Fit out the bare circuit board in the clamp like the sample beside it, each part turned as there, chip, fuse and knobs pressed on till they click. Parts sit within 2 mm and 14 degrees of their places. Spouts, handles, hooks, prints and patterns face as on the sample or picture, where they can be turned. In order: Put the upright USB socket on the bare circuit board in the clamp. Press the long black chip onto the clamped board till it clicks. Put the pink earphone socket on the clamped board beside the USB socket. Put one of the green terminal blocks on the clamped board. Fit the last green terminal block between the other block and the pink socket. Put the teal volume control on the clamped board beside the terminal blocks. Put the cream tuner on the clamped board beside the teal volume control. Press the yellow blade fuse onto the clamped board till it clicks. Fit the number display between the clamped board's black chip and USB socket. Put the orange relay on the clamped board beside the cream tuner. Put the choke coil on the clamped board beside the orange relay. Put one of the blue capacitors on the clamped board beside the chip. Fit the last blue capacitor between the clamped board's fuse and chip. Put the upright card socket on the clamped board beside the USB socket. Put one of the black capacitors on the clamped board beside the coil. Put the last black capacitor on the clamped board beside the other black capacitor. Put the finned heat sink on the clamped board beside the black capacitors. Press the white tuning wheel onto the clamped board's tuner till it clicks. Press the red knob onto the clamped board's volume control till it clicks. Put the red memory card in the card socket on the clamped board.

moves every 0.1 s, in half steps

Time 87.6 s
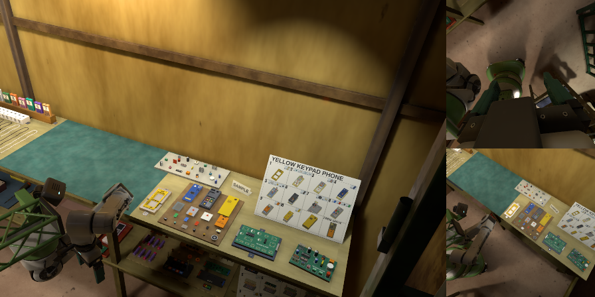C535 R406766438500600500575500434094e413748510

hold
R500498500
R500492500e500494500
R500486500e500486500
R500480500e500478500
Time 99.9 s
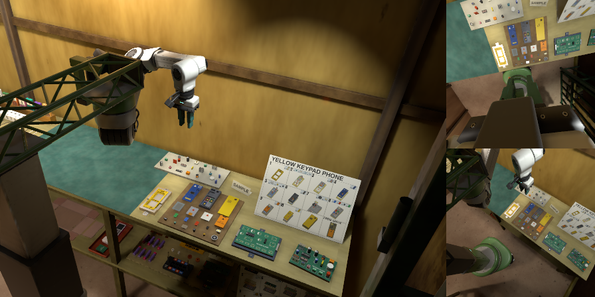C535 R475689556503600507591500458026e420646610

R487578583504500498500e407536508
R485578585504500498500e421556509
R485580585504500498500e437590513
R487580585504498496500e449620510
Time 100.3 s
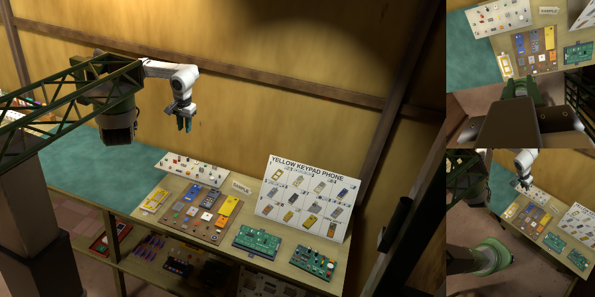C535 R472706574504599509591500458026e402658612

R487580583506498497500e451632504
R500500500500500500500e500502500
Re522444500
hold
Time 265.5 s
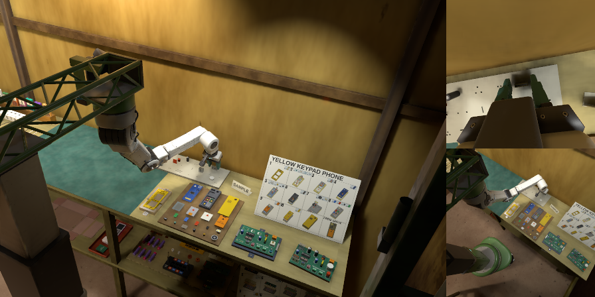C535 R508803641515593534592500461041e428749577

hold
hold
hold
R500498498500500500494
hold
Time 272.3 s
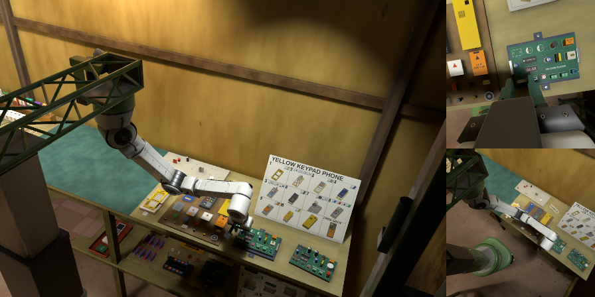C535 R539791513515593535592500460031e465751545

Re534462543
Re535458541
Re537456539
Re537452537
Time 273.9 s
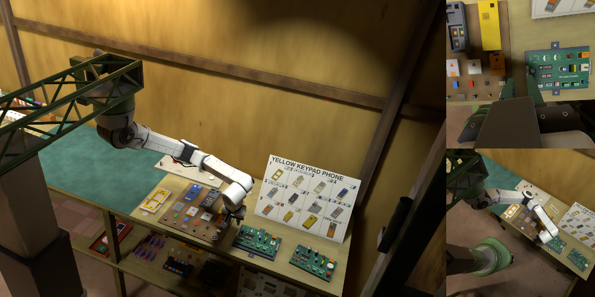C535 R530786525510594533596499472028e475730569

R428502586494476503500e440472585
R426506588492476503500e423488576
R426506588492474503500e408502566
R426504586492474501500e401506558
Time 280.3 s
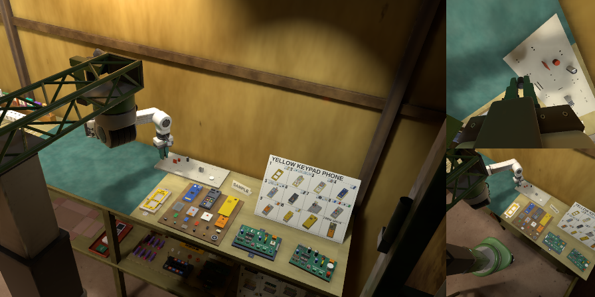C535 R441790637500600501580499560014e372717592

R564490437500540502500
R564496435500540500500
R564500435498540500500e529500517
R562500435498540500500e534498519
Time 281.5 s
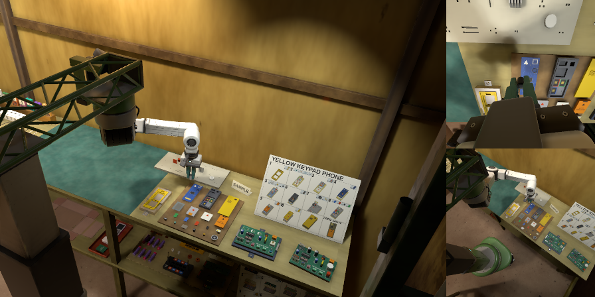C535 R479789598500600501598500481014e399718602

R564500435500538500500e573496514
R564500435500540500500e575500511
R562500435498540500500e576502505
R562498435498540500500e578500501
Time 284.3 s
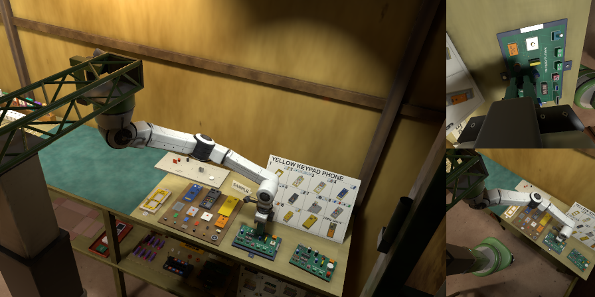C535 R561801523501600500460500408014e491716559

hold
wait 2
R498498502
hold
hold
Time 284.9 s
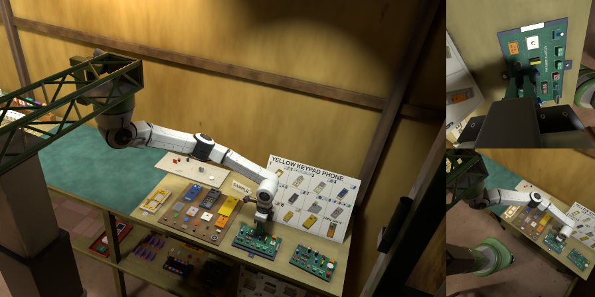C535 R561801524501600500461500408014e491716560

hold
R500500500
R500502500
R500506500
R500508500
R500506500
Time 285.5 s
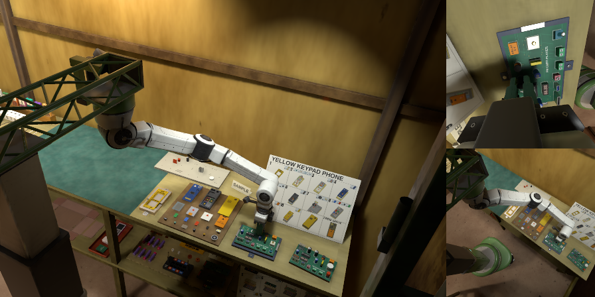C535 R561801524501600500461500408014e491716559

hold
hold
R500500500498498500510
R500500500498498500504
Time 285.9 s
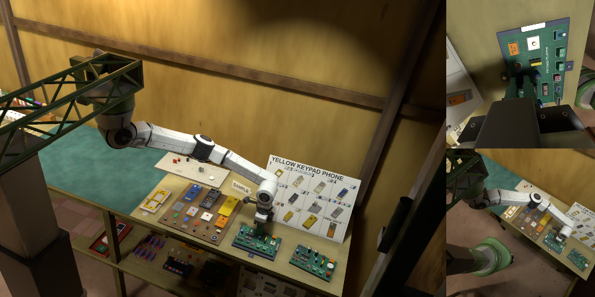C535 R561802524501600499461499408014e491716559

R500500500500500500500
hold
hold
hold
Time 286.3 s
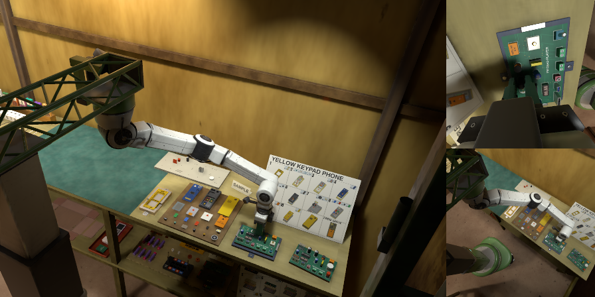C535 R561802524501600499461500408019e491716559

hold
hold
R498480502500498498500
R494460505500494498509
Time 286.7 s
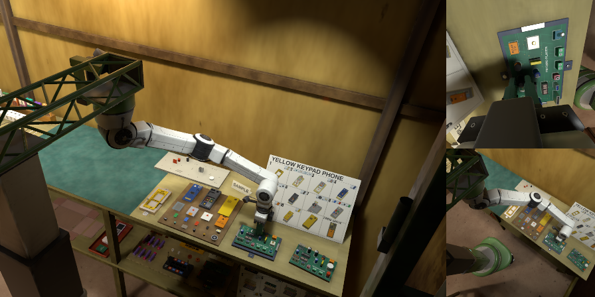C535 R561799524501600499462500408018e491716560

R470450520498486498500e475480560
R445456535498478496500
R421472551499472494500
R413484557499470494500
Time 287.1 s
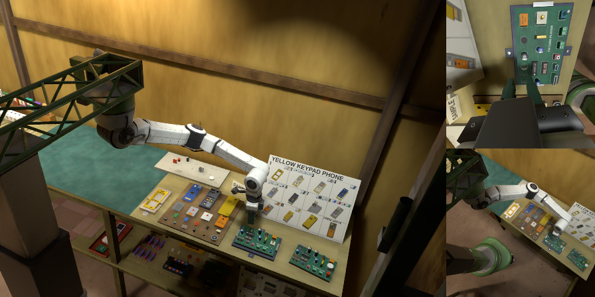C535 R549792532505600499478500403027e482714576

R410494564499470494500e406510584
R416496571499470494500e405504576
R423498580499470494500e402504568
R430498586499470494500e401504558
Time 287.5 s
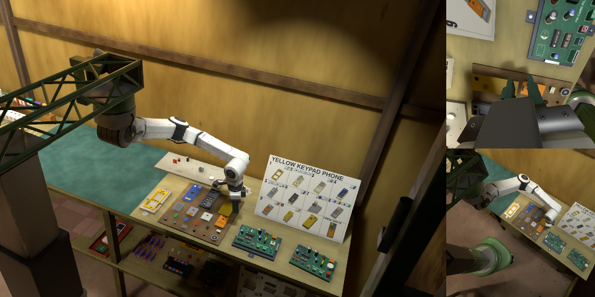C535 R532791548511599500499500400027e461715592

R438498593501470494500e401502550
R442500595501470494500e404498542
R443500597501470494500
R445498600503470494500
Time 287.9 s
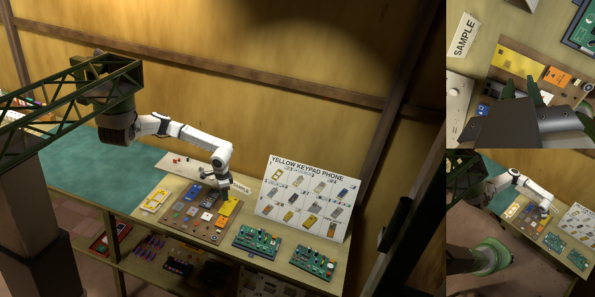C535 R520791568516599503521500402027e441715602

R445498598503470494500
R445500598503470494500e412494517
R445500600503470494500e417490513
R445498600505470494500e419490509
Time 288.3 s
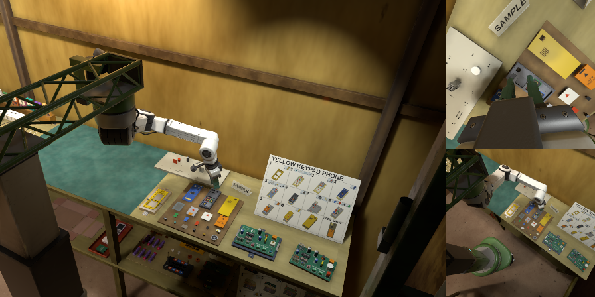C535 R510791586519598508540500408027e422715605

R445498598505470494500e421494503
R445498598505470494500e426494500
R445498600505470494500e432494496
R443500599505470494500e436494494
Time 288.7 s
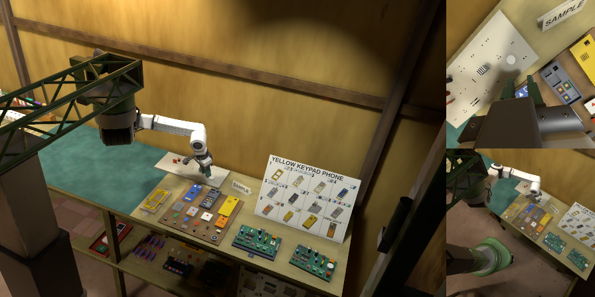C535 R497791610520597516561500421027e406713605

R443500599505470494500e442496493
R443498599505470494500e451496492
R445498600506470495500e459494492
R443498599506470497500
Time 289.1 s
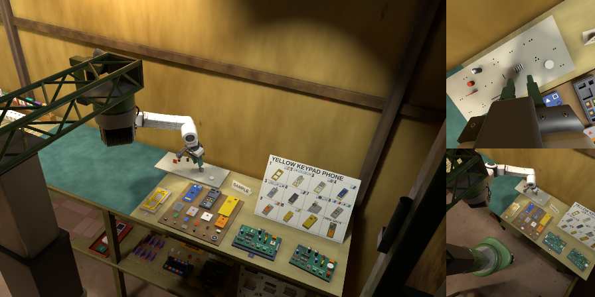C535 R485791631520595524577500436027e395712604

R443498599506470497500
R443500597506470497500
R446508590506472497500e484502495
R453514578506474497500e492504495
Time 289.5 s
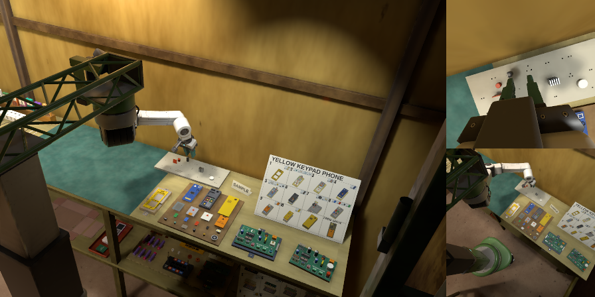C535 R474792651517594531588500453027e391713602

R467524553506480499500e500510496
R483530529504488498500e506516495
R495526510e508514497
R498514504
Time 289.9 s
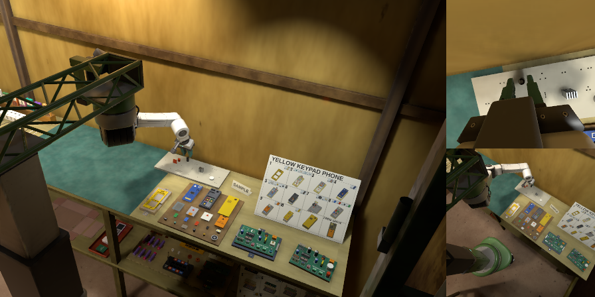C535 R470797657515593534592500460027e391715601

R500506500500498500500
hold
R502498498500500500500
hold
hold
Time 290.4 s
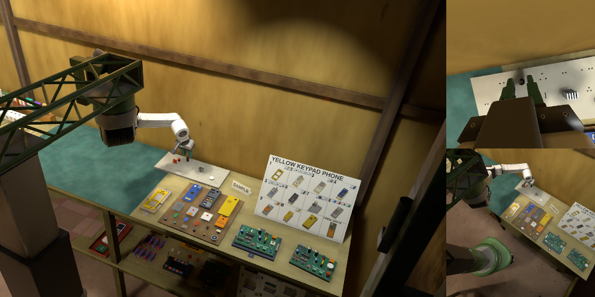C535 R470797657515593534592500461027e391715601

hold
R498512498500502500500
R498522498500504500500
R498526498
R500522500
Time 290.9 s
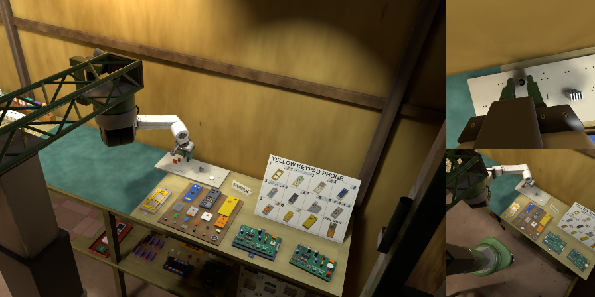C535 R470800656515593534591500459027e392717600

R500516500
R500510500
hold
hold
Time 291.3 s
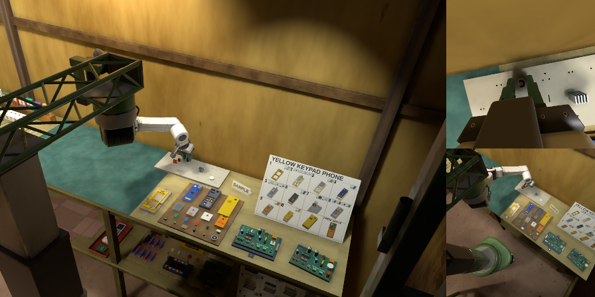C535 R470803656515593534591500459027e393719600

R500500500500500500484
hold
hold
hold
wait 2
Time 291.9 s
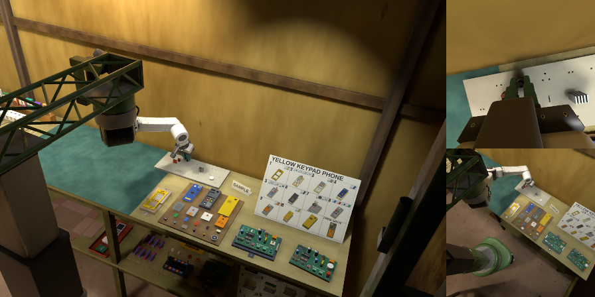C535 R470804656515593534591500459015e393719600

R500498498500500500495
hold
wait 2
R500492500
R500486500
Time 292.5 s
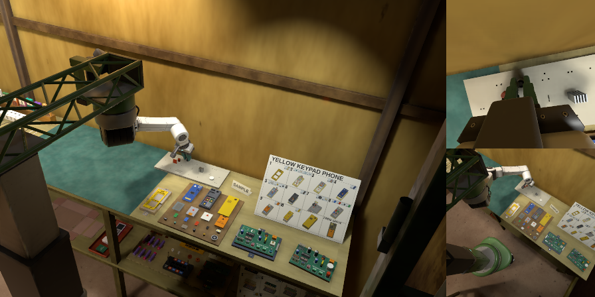C535 R470803656515593534591500459015e393719600

R500488500
hold
hold
R500478498
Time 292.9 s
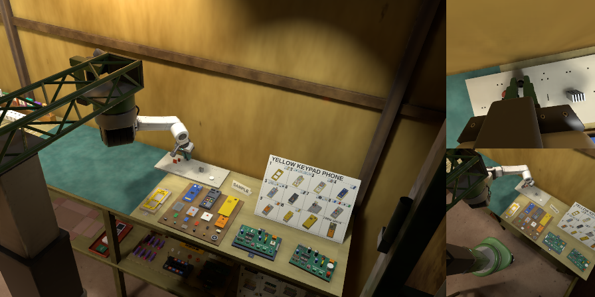C535 R470802656515593534591500459015e392718600

R505454490e489474509
R519438468e489468513
R535440441e495474512
R547458418e507492507
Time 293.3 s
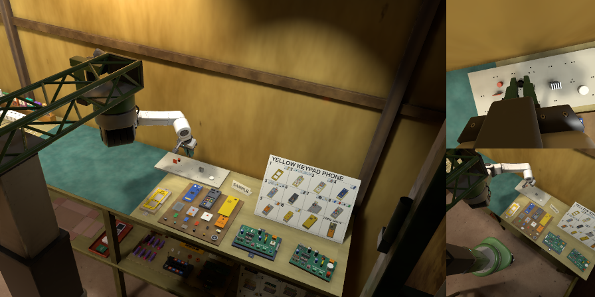C535 R475790648516593534591500459015e390713602

R554480404500498500500e522506504
R559498399e534516503
R561500399e542520502
R559500399500498500500e548522500
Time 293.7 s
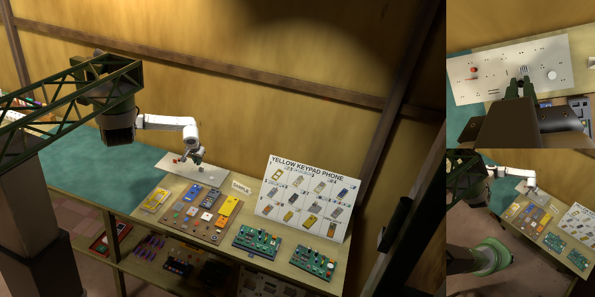C535 R486789629515593535592500460015e396715603

R559500399e554524499
R559500397e562526497
R559498399e567526496
R559500399500498500500e573528490
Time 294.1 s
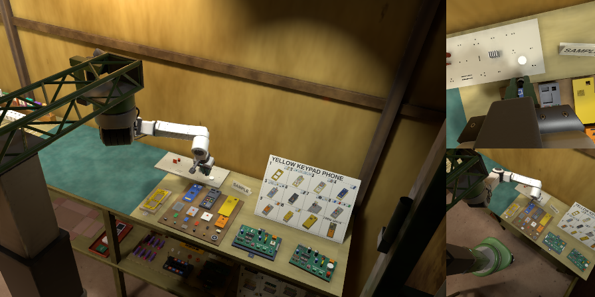C535 R498789608515593535592500461015e408720602

R561500399e579528487
R561500397e584528483
R559500399e586526477
R559500399e589526472
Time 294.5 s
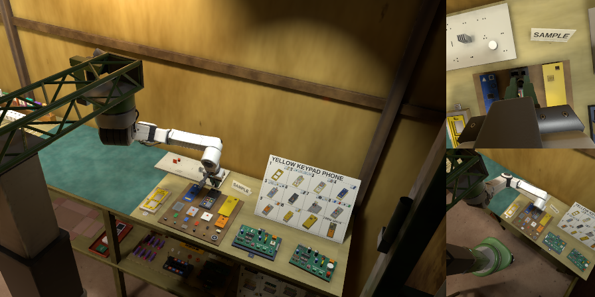C535 R512789584515593535592500462015e426726599

R559500399502498498500e589524466
R559500399e592522460
R559498399e592518454
R559500399e593516450
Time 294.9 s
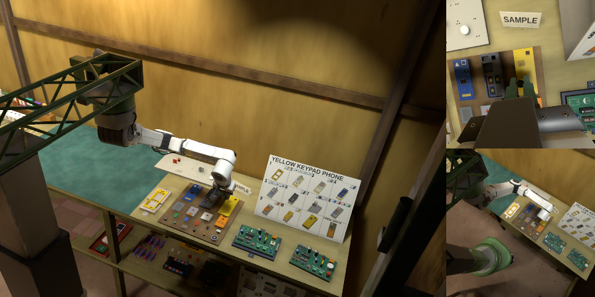C535 R524789562515592536593500463015e445731590

R561500399e591512444
R565500403500498500500e592506438
R570498406e592500432
R576500410e590492430
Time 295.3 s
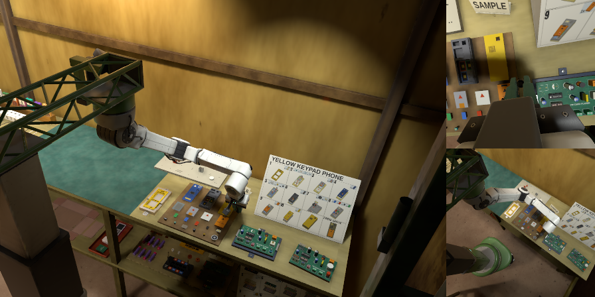C535 R538789542514592536593501464015e465732577

R579502419500500498500e585488427
R576516430e573488426
R565534441e556494429
R541544463500500498500e531502448
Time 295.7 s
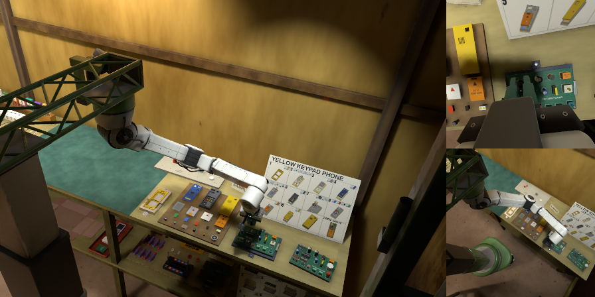C535 R553793528514592537593501464015e480730561

R519542486e510508473
R506530501
R502516502
R500506500
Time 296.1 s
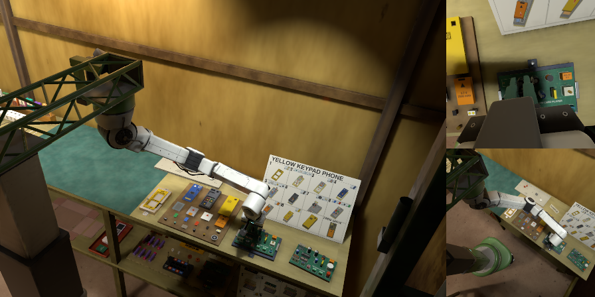C535 R554799527514592537593500464015e482731557

hold
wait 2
R500502500
R500506500
R500508500
